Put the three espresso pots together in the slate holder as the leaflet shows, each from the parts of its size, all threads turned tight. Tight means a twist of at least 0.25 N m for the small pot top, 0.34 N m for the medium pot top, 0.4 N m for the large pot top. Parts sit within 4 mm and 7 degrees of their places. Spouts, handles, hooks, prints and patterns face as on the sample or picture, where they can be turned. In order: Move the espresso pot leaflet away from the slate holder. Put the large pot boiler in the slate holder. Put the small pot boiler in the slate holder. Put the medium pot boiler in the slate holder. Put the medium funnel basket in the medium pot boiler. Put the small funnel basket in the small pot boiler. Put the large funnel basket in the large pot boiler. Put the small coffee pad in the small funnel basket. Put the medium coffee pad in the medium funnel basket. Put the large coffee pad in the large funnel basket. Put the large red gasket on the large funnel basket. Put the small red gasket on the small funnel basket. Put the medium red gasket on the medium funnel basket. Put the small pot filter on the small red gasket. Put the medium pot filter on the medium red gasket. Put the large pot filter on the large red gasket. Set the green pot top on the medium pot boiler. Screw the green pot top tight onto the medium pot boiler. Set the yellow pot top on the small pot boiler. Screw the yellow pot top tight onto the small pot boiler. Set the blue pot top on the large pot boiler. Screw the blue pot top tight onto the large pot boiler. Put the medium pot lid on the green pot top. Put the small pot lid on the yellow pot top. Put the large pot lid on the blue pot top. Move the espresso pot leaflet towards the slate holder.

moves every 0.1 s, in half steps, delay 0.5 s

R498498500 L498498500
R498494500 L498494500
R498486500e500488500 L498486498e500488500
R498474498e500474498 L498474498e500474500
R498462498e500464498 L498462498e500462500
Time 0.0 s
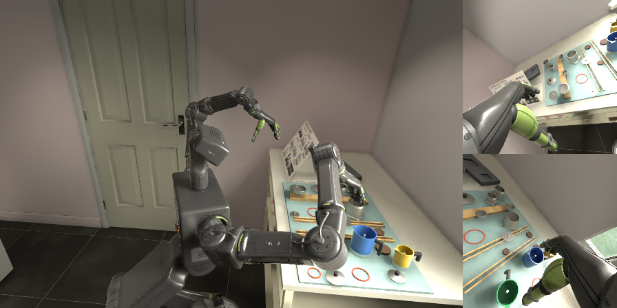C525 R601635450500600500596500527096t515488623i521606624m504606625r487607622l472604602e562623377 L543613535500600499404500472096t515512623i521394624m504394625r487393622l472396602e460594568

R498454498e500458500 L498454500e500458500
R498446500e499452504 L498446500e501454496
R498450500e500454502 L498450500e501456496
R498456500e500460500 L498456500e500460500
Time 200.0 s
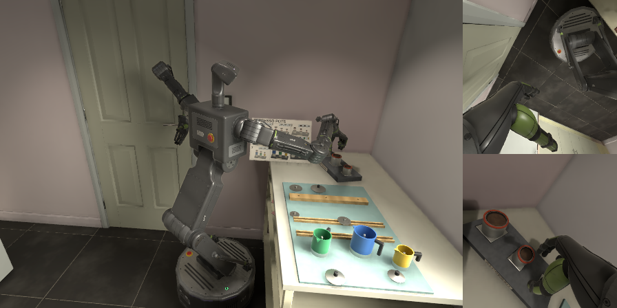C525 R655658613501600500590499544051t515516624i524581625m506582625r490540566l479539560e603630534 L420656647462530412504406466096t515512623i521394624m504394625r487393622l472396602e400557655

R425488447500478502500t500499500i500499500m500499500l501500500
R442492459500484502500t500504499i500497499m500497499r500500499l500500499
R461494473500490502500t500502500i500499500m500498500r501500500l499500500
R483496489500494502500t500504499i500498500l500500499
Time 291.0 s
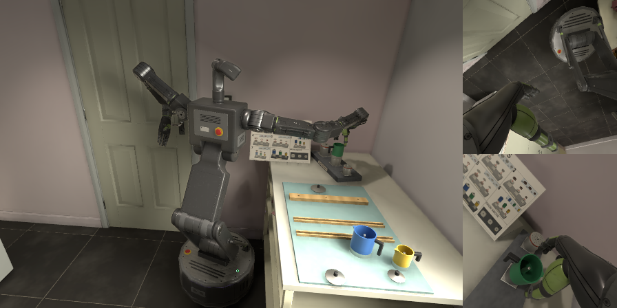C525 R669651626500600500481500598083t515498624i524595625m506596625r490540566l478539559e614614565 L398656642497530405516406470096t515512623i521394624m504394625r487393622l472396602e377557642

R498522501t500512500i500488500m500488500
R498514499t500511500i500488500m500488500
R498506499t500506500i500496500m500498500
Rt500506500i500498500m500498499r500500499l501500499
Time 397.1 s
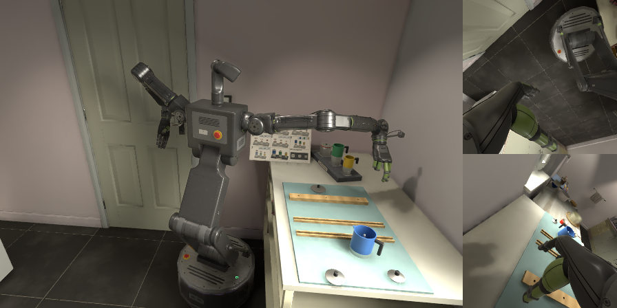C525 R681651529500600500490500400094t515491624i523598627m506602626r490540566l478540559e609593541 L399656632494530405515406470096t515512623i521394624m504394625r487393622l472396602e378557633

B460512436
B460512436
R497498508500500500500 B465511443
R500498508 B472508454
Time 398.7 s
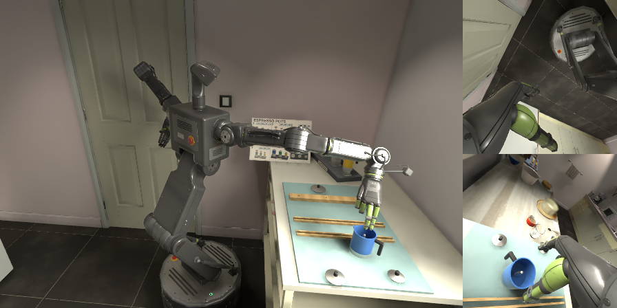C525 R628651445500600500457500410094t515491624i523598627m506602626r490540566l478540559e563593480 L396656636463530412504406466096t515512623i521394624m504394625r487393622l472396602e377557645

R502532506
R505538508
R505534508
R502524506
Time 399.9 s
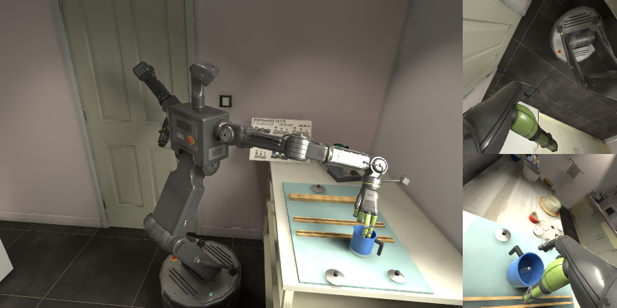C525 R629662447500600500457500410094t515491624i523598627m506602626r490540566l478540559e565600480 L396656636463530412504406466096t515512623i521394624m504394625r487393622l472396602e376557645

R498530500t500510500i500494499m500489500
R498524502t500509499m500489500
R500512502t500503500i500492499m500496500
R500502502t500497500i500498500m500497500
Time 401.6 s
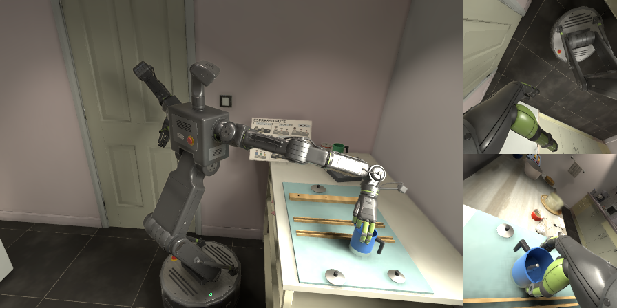C525 R630668447500600500459500409070t515505625i524590626m506590625r490540560l479540555e565603481 L396656636463530412504406466096t515512623i521394624m504394625r487393622l472396602e376557645

R502484526500464500500i500493500m500491499
R500484528500464500500t500514500i500494500m500492499r499502499l500501499
R500484528500464500500t500513500i500495500m500493499
R502484528500464500500t500512500i499496500m500494499
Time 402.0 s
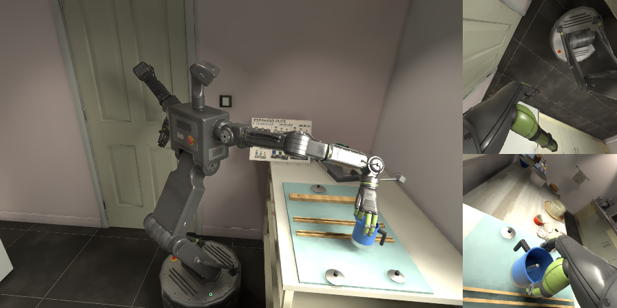C525 R630661449500600499469500405071t516504625i523591626m506590625r491541557l479541552e563593479 L396656636463530412504406466096t515512623i521394624m504394625r487393622l472396602e376557645

R502484528500462500500t500511500
R502484528500462500500
R502484528500464500500m500494500
R502484528502464500500
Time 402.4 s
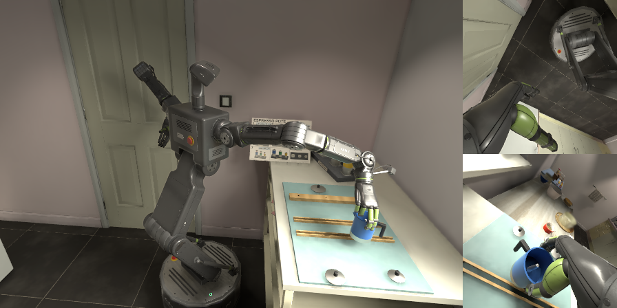C525 R630659455500600500497500400071t515504624i524590626m506590625r490542556l478542551e558583478 L396656636463530412504406466096t515512623i521394624m504394625r487393622l472396602e376557645

R502482528502464498500
R502484528500464498500
R502484528500464500500
R502484528500464500500
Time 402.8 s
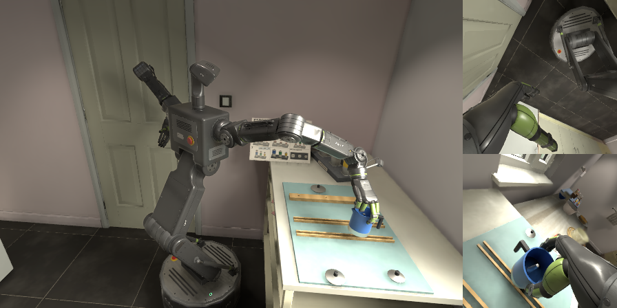C525 R631657460500600500525500403072t515504624i523591625m506590625r490543556l478542551e554577477 L396656636463530412504406466096t515512623i521394624m504394625r487393622l472396602e376557645

R502482526500464498500
R502484528500464498500
R502484528500464500500
R502484528500464500500
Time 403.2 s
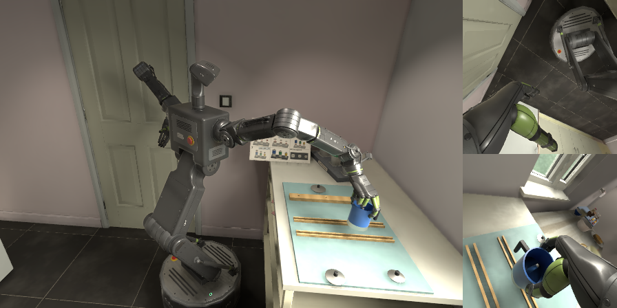C525 R632655466500600500551500414072t515504624i523591625m506590626r490543556l478542551e550573476 L396656636463530412504406466096t515512623i521394624m504394625r487393622l472396602e376557645

R502484528500464500500
R502484528500464500500
R502484526500464498500
R502484526500464498500
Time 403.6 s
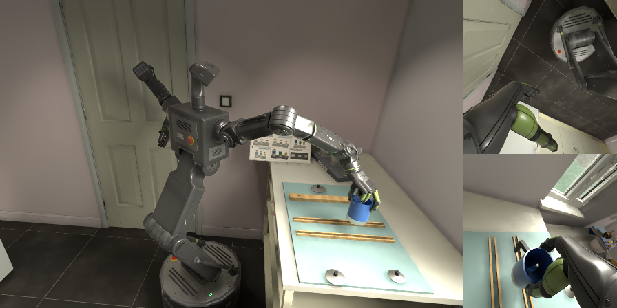C525 R633653472500600500572500431072t515504624i523591625m506590626r490543556l478542551e546571474 L396656636463530412504406466096t515512623i521394624m504394625r487393622l472396602e376557645

R502484528500464500500
R502484528502464500500
R502484528502462500500
R502484528500462500500
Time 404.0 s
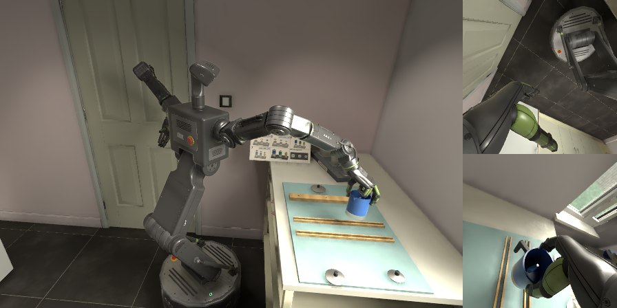C525 R634650477500600500589500454072t515504624i523591625m506590626r490543556l478542551e543571472 L396656636463530412504406466096t515512623i521394624m504394625r487393622l472396602e376557645

R502484528500464498500t499510500m501494499
R502484528500464498500
R502484528500462500500
R502484528500462500500
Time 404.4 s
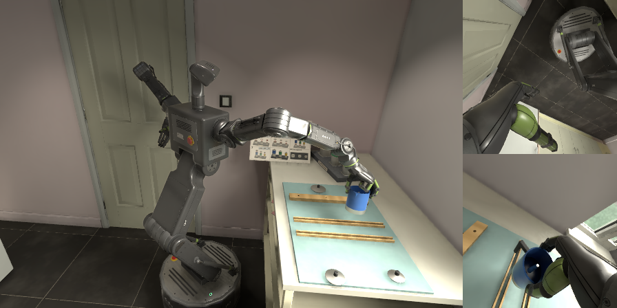C525 R634648483500600500598500480072t515504624i523591625m506590626r490543556l478542551e541574470 L396656636463530412504406466096t515512623i521394624m504394625r487393622l472396602e376557645

R502484528500464500500
R502484526498464498500
R502484528500464498500
R502484528500464500500
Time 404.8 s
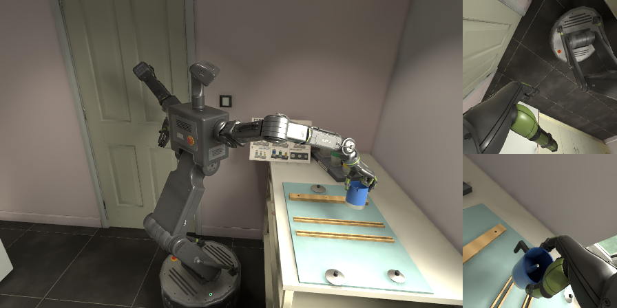C525 R635646488500600500600500508072t515504624i523591625m506590625r490543556l478542551e540580466 L396656636463530412504406466096t515512623i521394624m504394625r487393622l472396602e376557645

R502484528500462500500
R502484528500462500500
R502484528500464500500
R502486528500464500500
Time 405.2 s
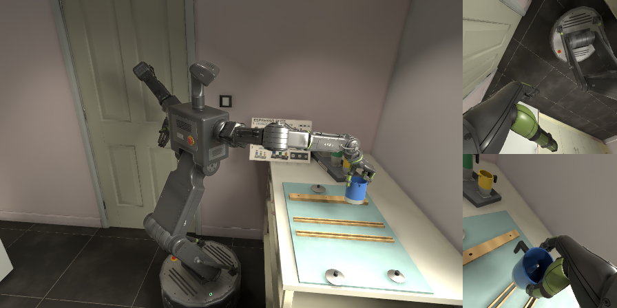C525 R636644494500600500593500536072t515504624i523591625m507590625r490543556l478542551e542586465 L396656636463530412504406466096t515512623i521394624m504394625r487393622l472396602e376557645

R502486526500464500500t501510500
R502486526500464500500
R502484528500464498500
R502484528500464498500
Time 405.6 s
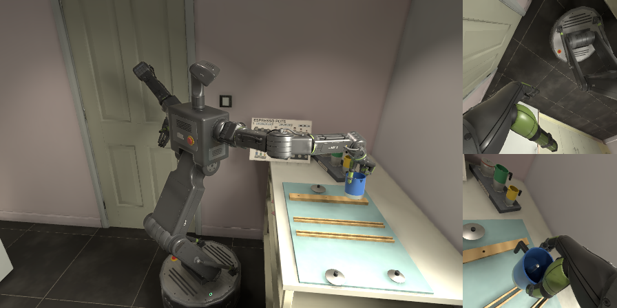C525 R637641500500600500580500561072t514504624i523591625m507590625r490543556l478542551e547592466 L396656636463530412504406466096t515512623i521394624m504394625r487393622l472396602e376557645

R502484526500464500500
R502486526498464500500
R500486528498464500500
R500486528500464500500
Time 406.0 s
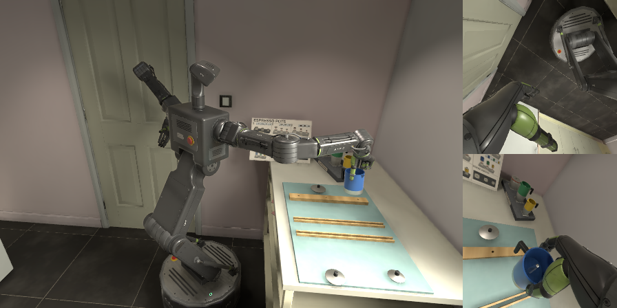C525 R638639505500600500560500580072t515504624i523591625m507590625r490543556l478542551e554598470 L396656636463530412504406466096t515512623i521394624m504394625r487393622l472396602e376557645

R502484526500464500500
R502484526500464500500m500494500
R500486526500466500500
R500488524498470500500
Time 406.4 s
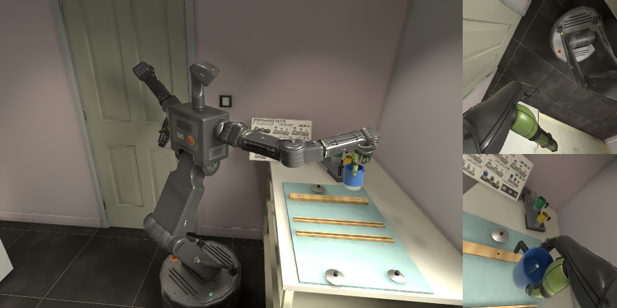C525 R639637511500600500535500594072t515504624i523591625m507590625r490543556l478542551e563605478 L396656636463530412504406466096t515512623i521394624m504394625r487393622l472396602e376557645

R499488516498478500500
R497490510500486500500
R496492504500492500500
hold
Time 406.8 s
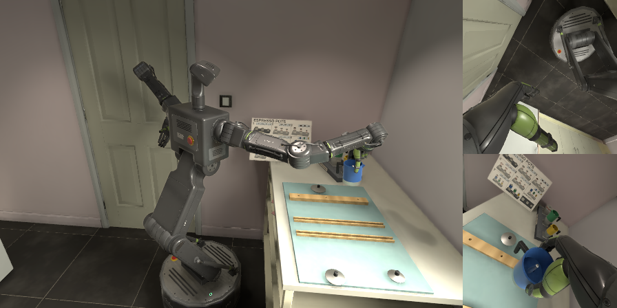C525 R640635516500600501508499600072t515504624i523591625m507590625r490543556l478542551e572609490 L396656636463530412504406466096t515512623i521394624m504394625r487393622l472396602e376557645

hold
hold
hold
hold
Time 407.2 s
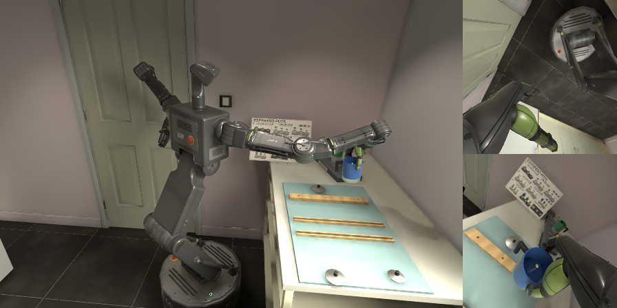C525 R640634519500600500493500600072t515504624i523591625m507590626r490543556l478542551e576608497 L396656637463530412504406466096t515512623i521394624m504394625r487393622l472396602e376557645

R494494501
hold
hold
hold
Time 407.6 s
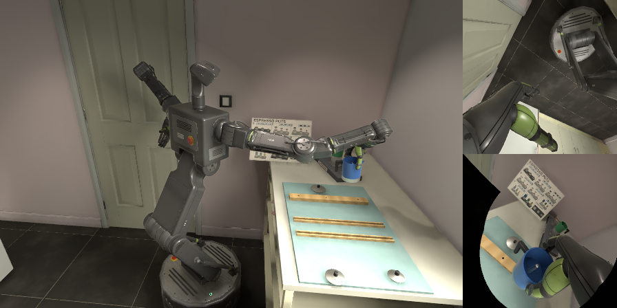C525 R640634519499600500492500600072t515504624i523591625m507590626r490543556l478542551e576608497 L396656636463530412504406466096t515512623i521394624m504394625r487393622l472396602e376557645

B501500502
B507500510
B516500523
B526501538
